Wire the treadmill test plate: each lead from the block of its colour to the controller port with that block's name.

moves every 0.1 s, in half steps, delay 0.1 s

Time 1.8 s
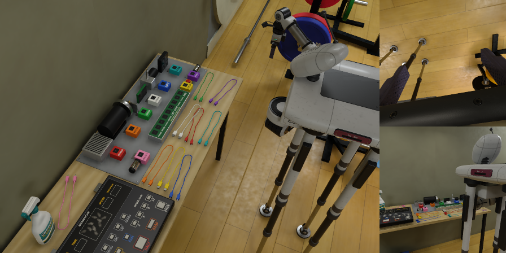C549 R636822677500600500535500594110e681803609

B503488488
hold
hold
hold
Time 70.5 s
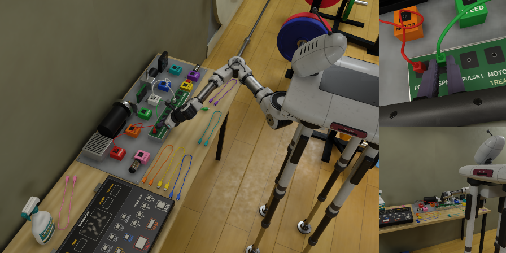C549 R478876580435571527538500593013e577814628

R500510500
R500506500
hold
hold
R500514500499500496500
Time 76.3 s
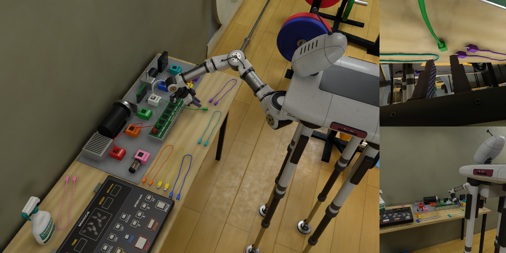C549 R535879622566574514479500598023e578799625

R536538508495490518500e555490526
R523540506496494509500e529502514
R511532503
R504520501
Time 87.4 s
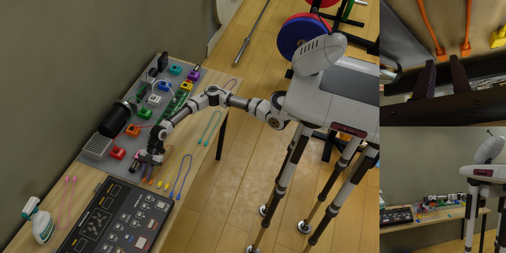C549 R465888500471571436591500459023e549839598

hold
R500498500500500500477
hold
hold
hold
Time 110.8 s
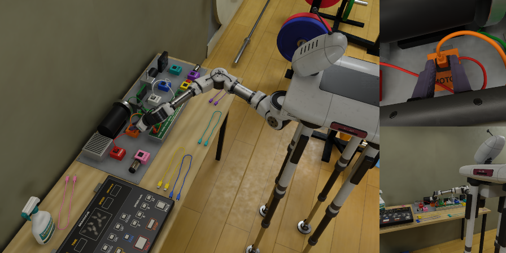C549 R442879576434570527538500592023e555818608

hold
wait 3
R519478493500500500503
R537452485
R547422482499504496500e521450517
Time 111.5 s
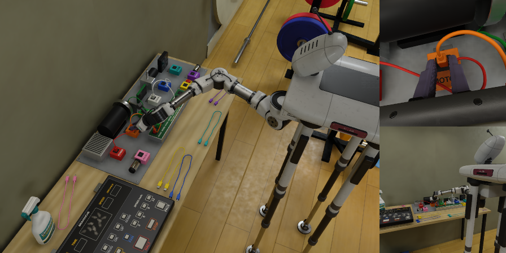C549 R443878575434570527538500592020e555818609

R545408483495510491500e511440501
R536400481491518484500e502436487
R532402474489524476500e489442468
R540422453483532470500e473454450
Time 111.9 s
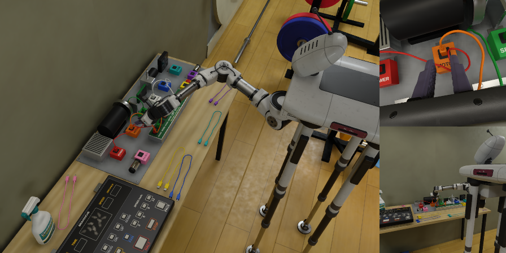C549 R452861572440574529544500590023e558807610

R554448428480536466500e467470443
R560474414475540464500e461486438
R561490409470544463500e462504442
R560504412465546464500e465514450
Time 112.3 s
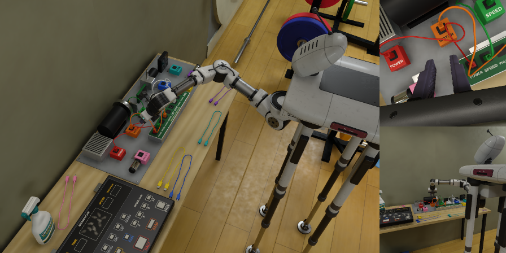C549 R462849559465589529564500577023e552800600

R558512414463546467500e473524464
R557518417460546470500e482532482
R555524417457546473500e489544499
R554530420454548478500e499554519
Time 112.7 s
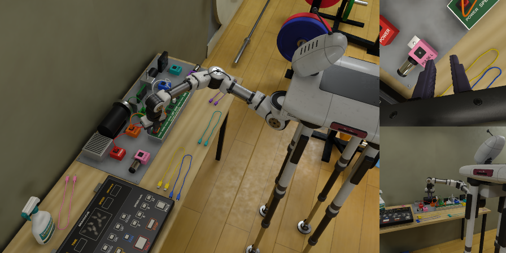C549 R474850541493599511585500553023e546804592

R554534422453548480500e507558531
R554536422452546485500
R552540422451544489500
R552544422452544493500
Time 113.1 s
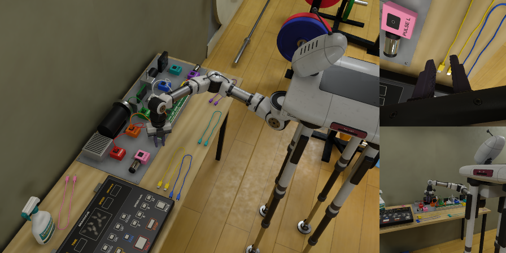C549 R484857525504598479597501523023e547815598

R554546420453542497500
R555548417454540501500e541586547
R555550417457538504500e540580536
R556548419464532504500
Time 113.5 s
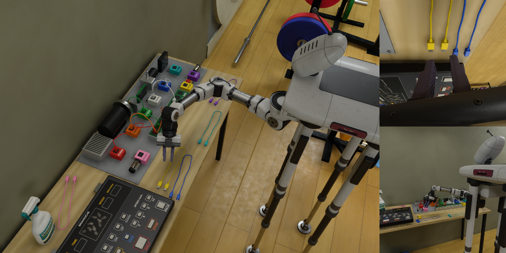C549 R495866509496586449600501493023e554832607

R554546422470526505500
R546536437480516504500
R534528453488508503500e511574480
R526520461494504502500e518624453
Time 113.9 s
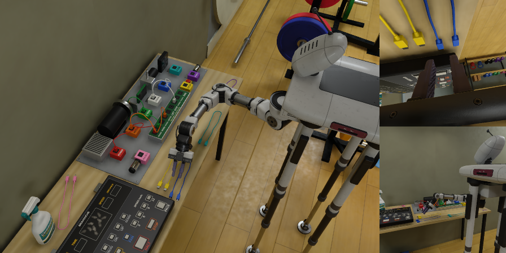C549 R505875493482573434597500474023e559846610

R518518470496504501500e524638441
R510512485e520586461
hold
hold
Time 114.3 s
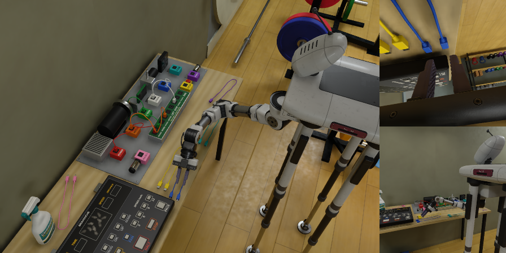C549 R509879487480571432596501472023e563867601

hold
R493498469499492498500
R490502443499482498500
R490526445500480500500
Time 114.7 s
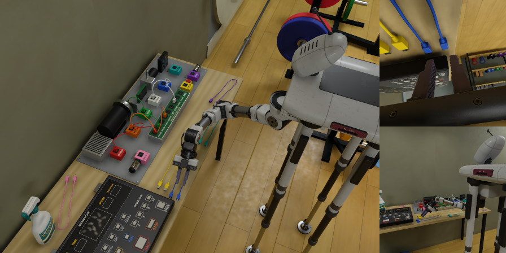C549 R508878486481571432596500473023e562867600

R494552471500484500500
R499560488e507520490
R500550494500496500500
R501528496
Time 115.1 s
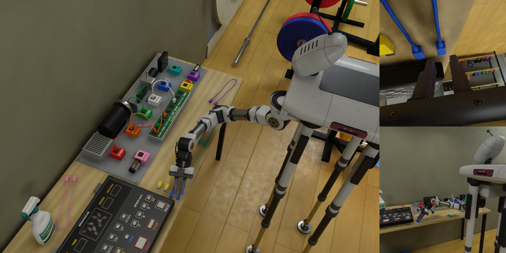C549 R507886478489571430599500484023e559869593

hold
hold
R500500500500500500477
hold
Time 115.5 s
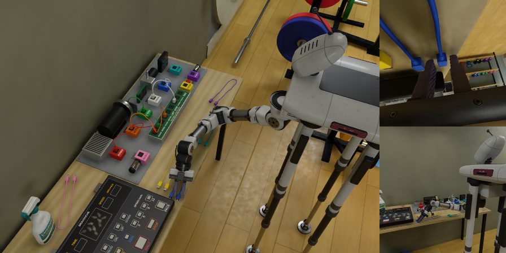C549 R507890477489571430599500485023e559871593

hold
hold
hold
hold
R499472504502500499500
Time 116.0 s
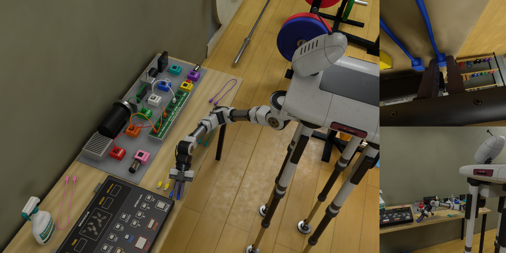C549 R507890477489571430599500485013e559871593

R498446515504498499500
R494434543510492499500
R491442576516486499500e487442535
R486454604525478499500e489430543
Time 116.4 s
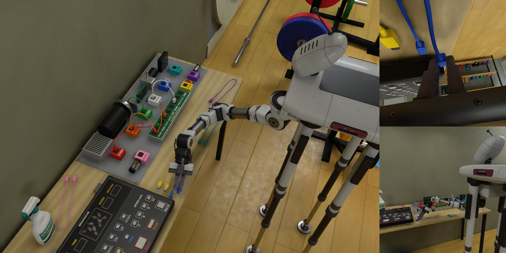C549 R506880483492574433599500488013e557866594

R488466616531474499500e491426542
R486476618537468500500e489422532
R485482619540466501500e488424524
R483484615543464504500e489424518
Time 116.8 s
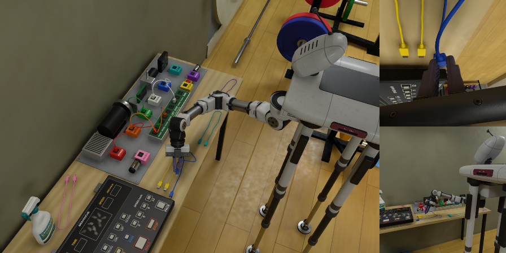C549 R504874506503587451600501507013e555852603

R485486613544462508500e492426517
R488486610548460513500e497426518
R487486608546460516500e501430516
R489484605545460520500e512420526
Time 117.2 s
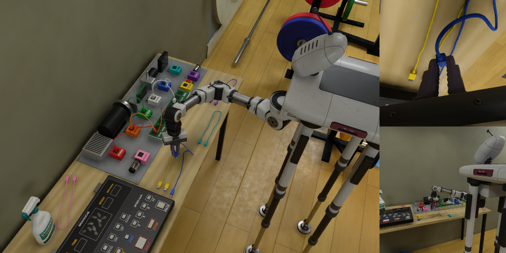C549 R502870528506598481594501533013e554837606

R490484603544460523500
R492486602543460525500e535422542
R494488602539460526500e544436545
R493488604537460529500e557446552
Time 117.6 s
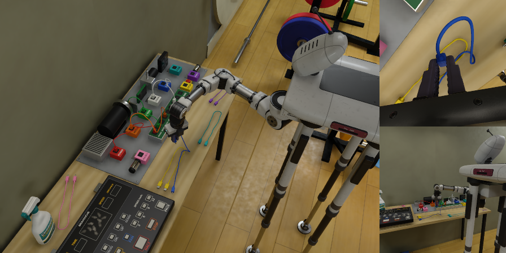C549 R500868549492599511581500558013e558822613

R495486606534462532500e569468559
R498488607530462533500e583478563
R498490607526464532500
R496492609524466533500e609514568
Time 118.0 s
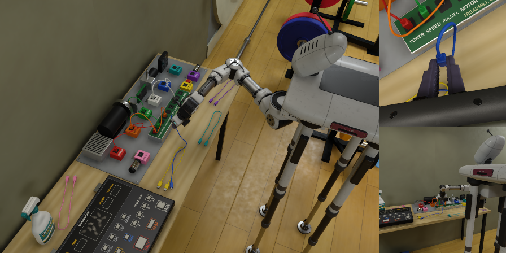C549 R500865570466590528563500578013e572814624

R495492612520470532500e621524565
R491498613517474529500e619522553
R484504611514476525500e617522543
R475518599510482520500e584530525
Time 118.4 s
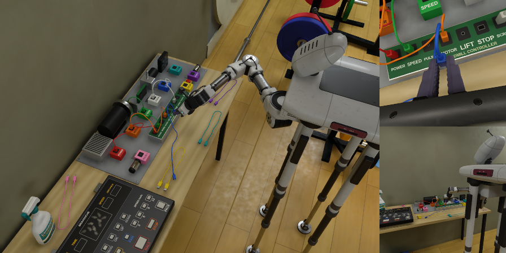C549 R499864593443577530545499589013e595817636

R466532585504488515500e556534515
R460544555502494508500
R463542531
R476528511
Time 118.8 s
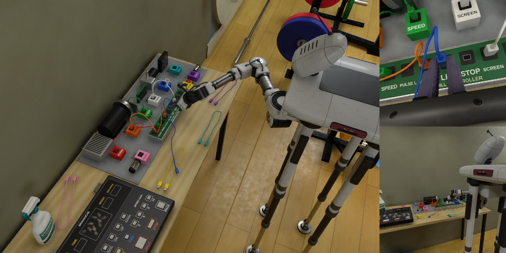C549 R492871608434570527538500593013e608823640

R490512503
hold
hold
hold
R500508500
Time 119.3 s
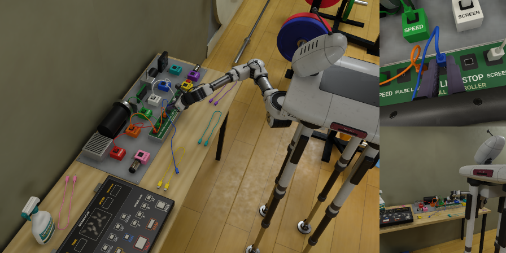C549 R490873609434570528538499592013e606826639

R500516500
R500520500
R499518502
R501518502
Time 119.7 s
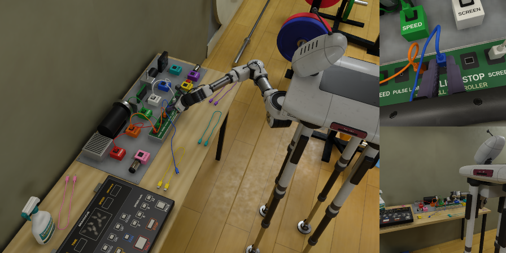C549 R490876609434570528538499592013e606828639

R500516500
hold
hold
hold
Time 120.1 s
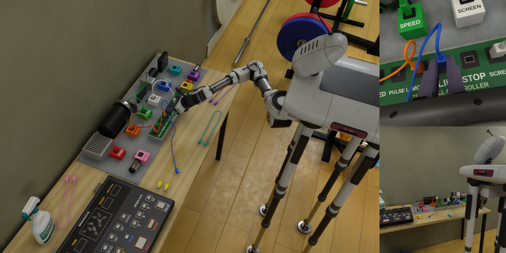C549 R490878609434570528538499592013e606829639

R500514500499500496500
R498522501498500494500
R498528501496500493500e493504498
R498534501496500493500e493504498
R498534501
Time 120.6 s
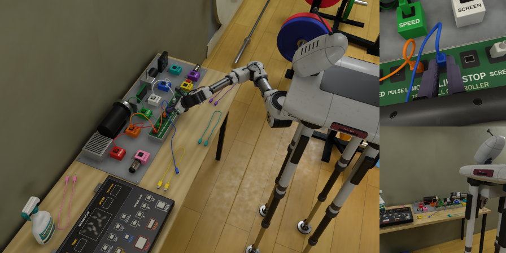C549 R490878609434570528538499592013e605829639

R498530501
R500516500499500496500
R500508500
R500502500499500498500
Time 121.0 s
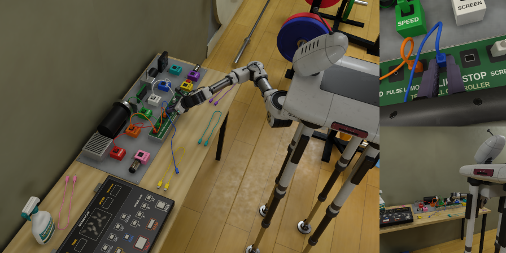C549 R490879609434570528538499592013e605830639

R500500500500500500500
R500498500
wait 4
R500496500
hold
hold
R500496500500500500510
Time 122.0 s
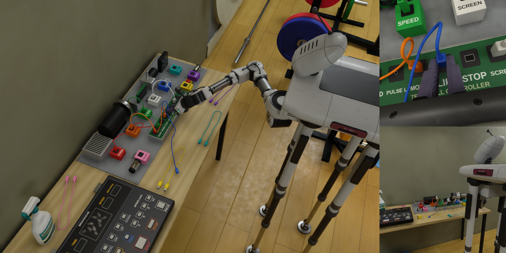C549 R490879609435570527538500592013e606830639

hold
hold
hold
hold
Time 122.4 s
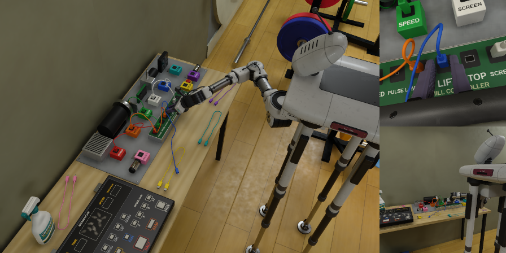C549 R490879609435570527538500592023e605829639

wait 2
R518478491
R536458475e515470508
R543450446498504494500e494460502
R537460420494510485500
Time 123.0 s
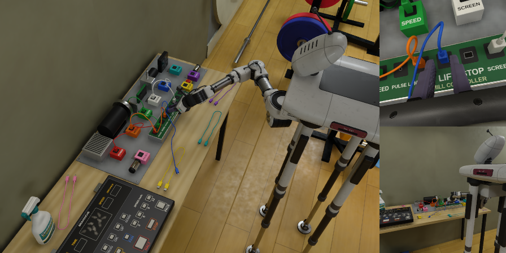C549 R493875607434570527538500592023e607827640

R525474405485518471500
R515488402480524460500e389468461
R508496404473528451500e379476450
R506498405468532449500e386488444
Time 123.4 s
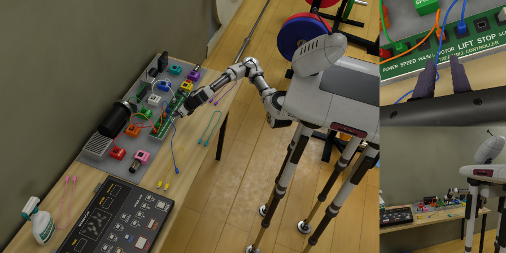C549 R499869590450583527548500588023e594820636

R505502409464534448500
R504502413463534450500
R503502416457534452500
R503504416454534455500
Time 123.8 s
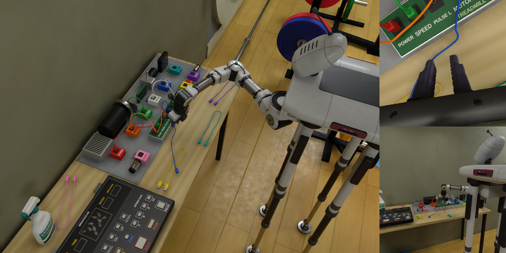C549 R499869571487598512567500574023e573821625

R503506416450536458500e458546464
R503508416449536461500
R502510412446534464500
R502516408445532468500
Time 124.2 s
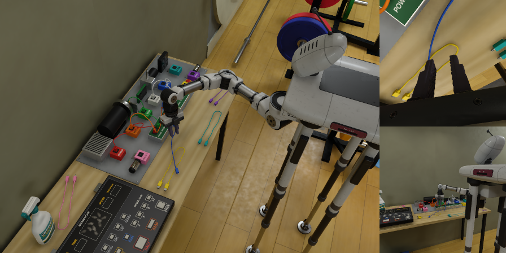C549 R500869554515596478583500556023e564830618

R503522403449532473500e501582481
R503526403455528480500e508578483
R504532407467520487500
R502534420479512492500
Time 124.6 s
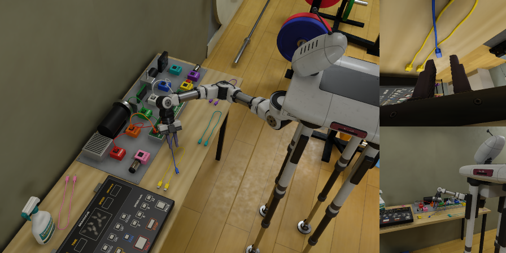C549 R500874535523578442593500536023e563846614

R501524452491506496500
R501510483
hold
hold
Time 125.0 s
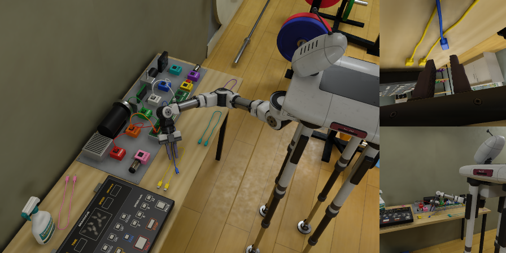C549 R500878524522571433595500531023e563853610

hold
R508514479
R517526460500498500500
R523538452
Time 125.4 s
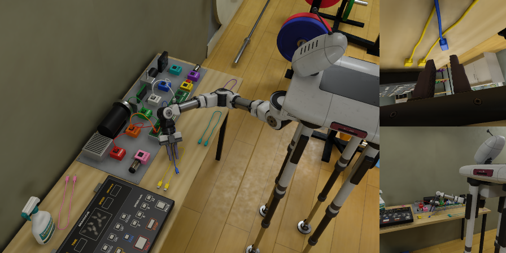C549 R501880522522571433595500531023e563854610

R518542461
R512542476e504520493
R505536488e503512497
R501520498
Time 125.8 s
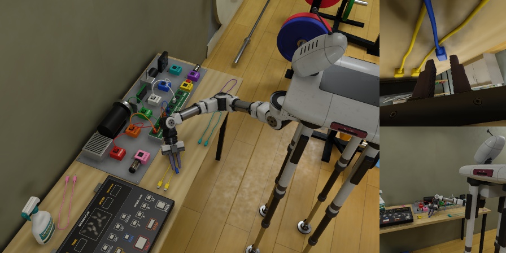C549 R504888515523571433595500532023e563859607

R500508500
R500500500
R500500500500500500477
hold
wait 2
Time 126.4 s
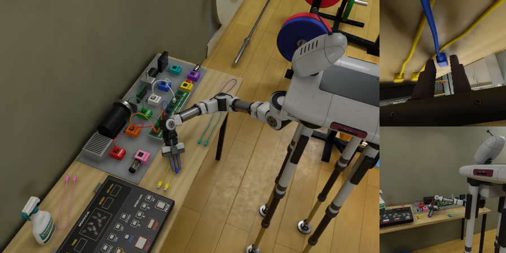C549 R504890515523571433595500532023e563859607

hold
hold
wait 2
R499472504
R499444513502498501500
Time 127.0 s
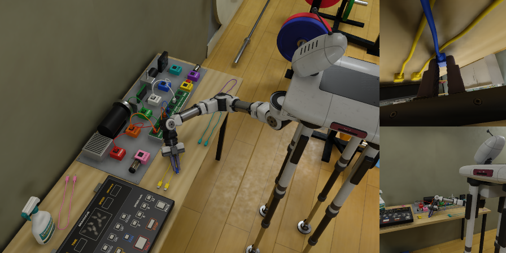C549 R504890515523571433595500532013e563859607

R497424540507496504500
R498424571512492505500
R495430599516490506500e509432539
R497440613521486508500
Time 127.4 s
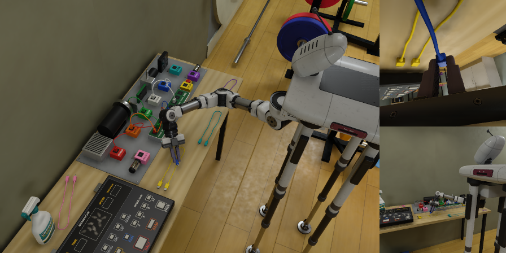C549 R504877523523575437594500534013e563852611

R495448620526484511500
R495452620529484513500
R495454620529482514500e520428532
R496452622532480516500e527410534
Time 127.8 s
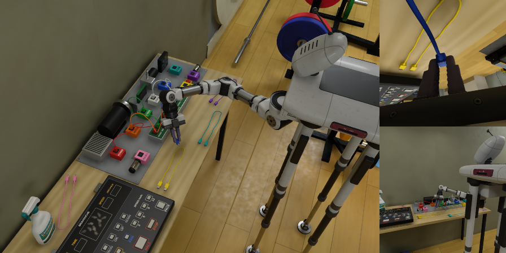C549 R504866546522585453590500543013e566838618

R495452620533478520500
R495454620535478521500e542384530
R495458618534478523500e550396529
R493458619534478525500e553418526
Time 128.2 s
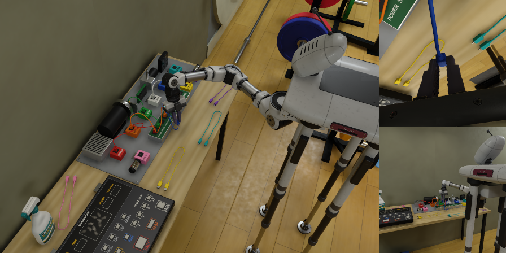C549 R503856570516596476583500556013e572820625

R488466618533478528500e551456525
R483472620534476530500e553466524
R478478619532476530500e555480526
R474482618530478531500e555490526
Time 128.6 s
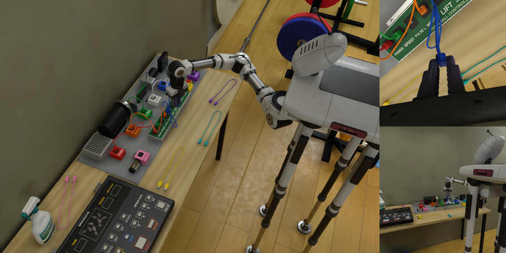C549 R501849594500600500573500568013e583808630

R469488617528478531500e555502526
R466492618527478534500
R466496618524478533500
R466498618522480533500
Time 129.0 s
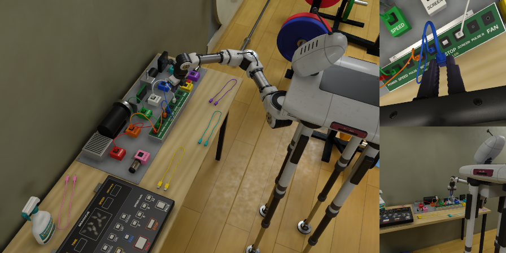C549 R496846618477596518561500579013e594808635

R463500617520480532500
R464502619518482532500
R464510619515482529500
R464524614512484528500e530550510
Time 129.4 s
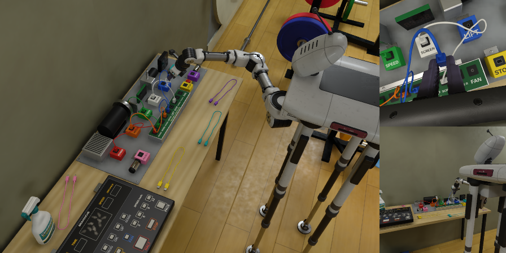C549 R489846642454585526549499587013e603815639

R465548602511486524500
R468570584508490521500
R474588555504492515500
R482596532503496512500e505564496
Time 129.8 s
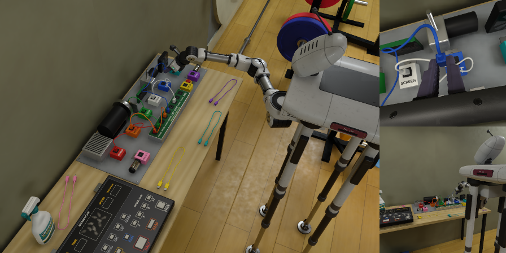C549 R483854663439574528540499592013e608826640

R489590512e503550495
R492572502e498536494
R496542499
R500518500500500500500
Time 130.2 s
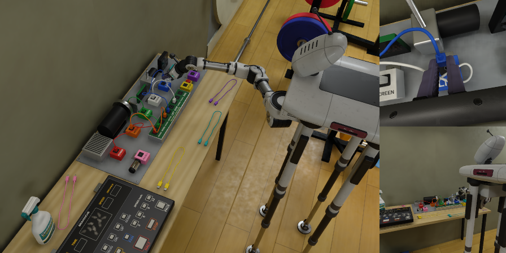C549 R480871667434570528538500592013e608837639

hold
hold
hold
R499506498
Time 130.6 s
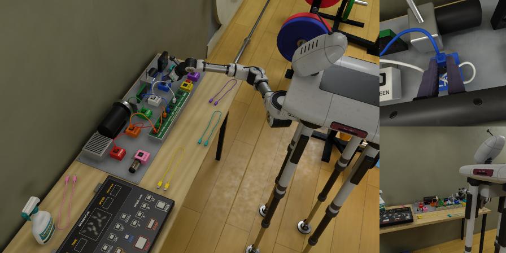C549 R480873667434570528538499592013e608838639

R499514498
R499520498
R498520501
R500518500
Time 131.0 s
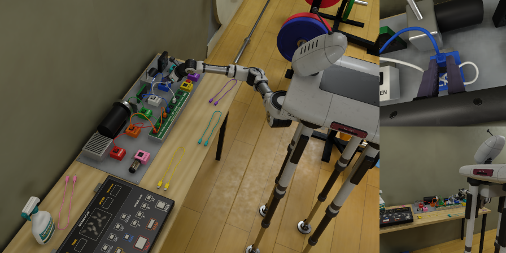C549 R480876667434570528538500592013e608840638

R500516500
hold
hold
hold
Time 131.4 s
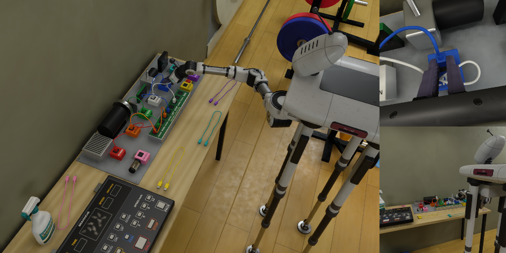C549 R480878667434570528539499592013e608841638

R498512501
R498518501497498497500
R498526501496498495500
R498530499498500494500
R498530499498502494500
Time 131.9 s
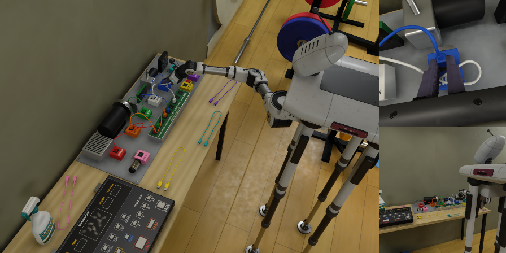C549 R480879667435571527538500593013e608842638

R498522499
R498514499497500497500
R498506499499500498500e502494501
R498500499500500500500
